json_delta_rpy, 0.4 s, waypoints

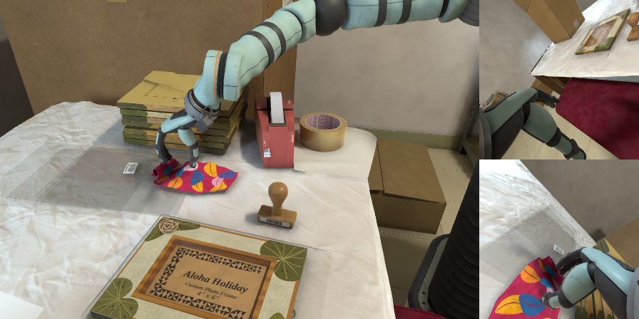R 585 -619 39, 0 0 -100, 26 -97 0, 45, tips 13 11 104, 18 68 105, 4 68 106. L 463 -59 127, 0 0 -100, -100 0 0, 81, tips 13 10 103, 18 -89 104, 3 -89 105. Camera 996 -151 418, -67 -52 -53, -61 80 -2

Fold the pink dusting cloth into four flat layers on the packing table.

{"right": {"position": {"x": 3.8, "y": -4.6, "z": 0.0}, "rotation": {"roll": -0.7, "pitch": 0.0, "yaw": 0.0}, "grip": 0.60, "thumb": {"thumb_x": 0.0, "thumb_y": -3.0, "thumb_z": 0.0}, "index": {"index_x": 0.0, "index_y": 2.7, "index_z": 0.0}, "middle": {"middle_x": 0.0, "middle_y": 2.4, "middle_z": -0.2}}, "left": {"position": {"x": 0.4, "y": -0.2, "z": -0.3}, "rotation": {"roll": 0.0, "pitch": 0.1, "yaw": 0.0}}}
